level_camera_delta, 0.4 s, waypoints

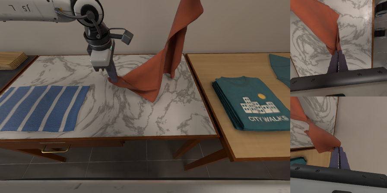R 179 54 541, -2 74 67, -2 -67 74, 4. L -130 326 355, 0 98 18, 2 18 -98, 4. Base. Head 0 52. Camera 683, 0 79 62, 100 0 0

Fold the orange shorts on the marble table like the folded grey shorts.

R521481494500500500498 L447448511509500501496 B500500500 E500499
